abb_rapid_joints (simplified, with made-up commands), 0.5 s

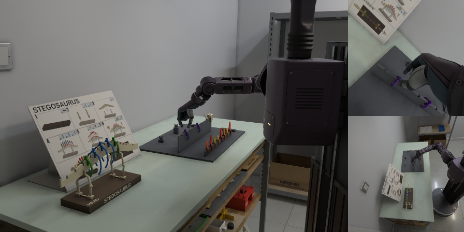R joints 118 111 -121 115 58 -58 36, 354 -487 116, 0 0 -100, 92 -40 0, 9, tips 13 24 104, 13 54 105, 6 36 62, -9 34 56, -18 33 50. Torso joints 666. Base. Camera 342 908 474, 4 -97 -22, -100 -4 0
MoveAbsJ [118.2,111.4,-121.4,114.9,58.2,-58.4,36.0], v10, fine, tool0;
g_MoveTo 8.7;
Set_thumb [12.8,24.0,104.4];
Set_index [12.6,54.5,104.9];
Set_middle [5.5,36.2,62.3];
Set_ring [-8.6,33.7,55.8];
Set_little [-18.2,32.9,50.3];
Set_torso [666.1];
Set_base [0.0,0.0,0.0];

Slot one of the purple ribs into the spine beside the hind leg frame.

MoveAbsJ [117.4,110.9,-124.4,113.9,56.2,-54.9,37.6], v40, fine, tool0;
g_MoveTo 8.5;
Set_thumb [12.9,24.2,104.4];
Set_index [12.6,55.1,104.8];
Set_ring [-8.5,33.6,54.9];
Set_little [-18.0,32.9,50.5];
Set_base [0.0,-0.2,0.0];
